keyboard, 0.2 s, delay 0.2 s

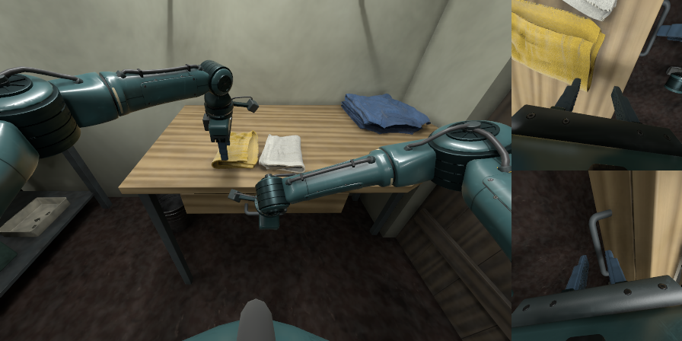R 30 455 376, -1 87 50, -1 -50 87, 30. L -91 305 496, -1 98 19, 1 19 -98, 55. Base. Head 0 38. Camera 1181, 0 62 79, 100 0 0

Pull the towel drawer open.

R> d1 f4 w3
